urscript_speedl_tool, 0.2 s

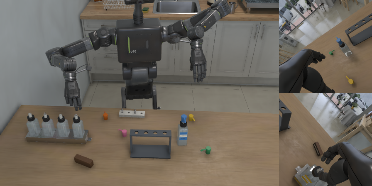R -345 918 1198, 1 100 -3, 24 -3 -97, 25, tips 15 27 125, 24 67 125, 6 67 125, -10 40 66, -22 39 59. L 280 827 1346, 0 100 0, -7 0 100, 96, tips 15 12 123, 21 -106 124, 4 -106 125, -13 -107 122, -28 -104 102. Base. Camera 2014, -1 57 82, 100 2 0

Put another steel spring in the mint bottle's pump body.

speedl(in_tool([0.158, -0.088, 0.046, 0.03, 0.02, -0.33]), a=5) # right
rq_move(188) # right
set_thumb([0.000, 0.000, 0.000]) # right
set_index([0.000, 0.000, 0.000]) # right
set_middle([0.000, 0.000, 0.000]) # right
set_ring([0.000, 0.000, 0.000]) # right
set_little([0.000, 0.000, 0.000]) # right
speedl(in_tool([0.000, 0.000, 0.000, 0.00, 0.00, 0.00]), a=5) # left
rq_move(0) # left
set_thumb([0.000, 0.000, 0.000]) # left
set_index([0.000, 0.000, 0.000]) # left
set_middle([0.000, 0.000, 0.000]) # left
set_ring([0.000, 0.000, 0.000]) # left
set_little([0.000, 0.000, 0.000]) # left
set_base([0.000, 0.000, 0.00])
